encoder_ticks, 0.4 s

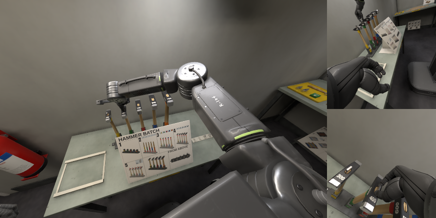R joints 98 14 -108 79 63 -67 87, 627 -17 332, 0 2 -100, 98 -18 0, 3, tips 13 27 104, 13 48 105, 6 38 53, -9 36 47, -18 35 43. L joints 15 90 -43 87 136 -67 -70, 340 443 236, -33 -18 -92, -57 82 4, 23, tips 13 -21 105, 20 -58 105, 5 -57 105, -8 -34 55, -18 -33 49. Torso joints 807. Base. Head -25 44. Camera 126 -32 761, 65 -31 -70, -43 -90 0
3159,2202,814,2947,2761,1281,3032,3,13,27,104,13,48,105,6,38,53,-9,36,47,-18,35,43,2220,3074,1561,3042,3593,1286,1248,23,13,-21,105,20,-58,105,5,-57,105,-8,-34,55,-18,-33,49,807,0,0,2048,1761,2550

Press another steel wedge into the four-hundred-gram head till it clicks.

3161,2205,816,2950,2764,1278,3030,6,13,26,104,13,49,105,6,38,53,-9,36,47,-18,35,43,2220,3075,1561,3043,3594,1286,1248,23,13,-22,105,20,-58,105,5,-57,105,-8,-34,55,-18,-33,49,807,0,0,2048,1761,2550
